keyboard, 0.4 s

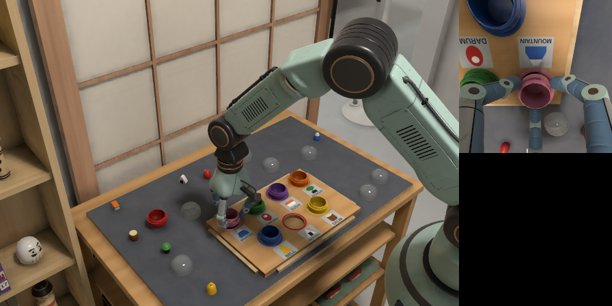R 0 808 868, -1 100 0, -99 -1 -17, 46, tips 0 -31 146, 27 15 146, -27 16 146. Base. Camera 861, 0 58 81, 100 0 0

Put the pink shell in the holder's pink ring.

> f8 x15
